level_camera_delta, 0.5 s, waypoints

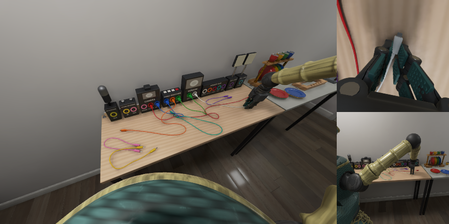R 584 555 605, 2 99 14, 5 14 -99, 13. Base. Head 5 46. Camera 1416, 0 72 70, 100 0 0

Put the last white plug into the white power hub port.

R457413506498469499487 B500500500
